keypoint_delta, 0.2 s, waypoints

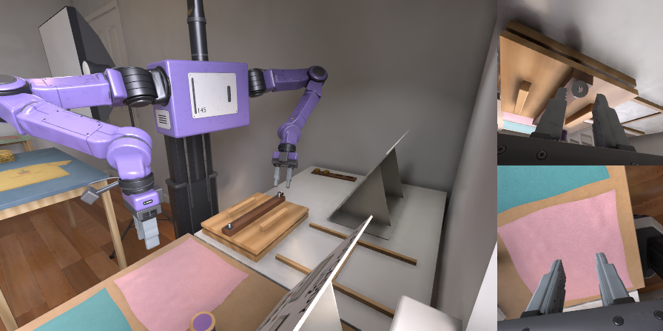R -243 326 473, 0 100 0, -67 0 74, 40. L 115 363 844, -19 83 -52, 94 0 -35, 34. Base. Camera 1239, -1 32 95, 100 3 0

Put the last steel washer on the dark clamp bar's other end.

R500500500 L500500500499501500499501500 B500500500
